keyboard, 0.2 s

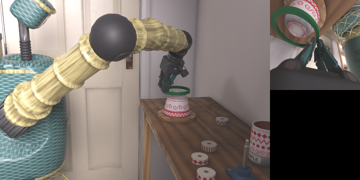R 128 312 1275, -22 87 45, -91 -1 -42, 7. Camera 459, 0 25 97, 100 0 0

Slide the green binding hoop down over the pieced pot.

> f14 s1 x7
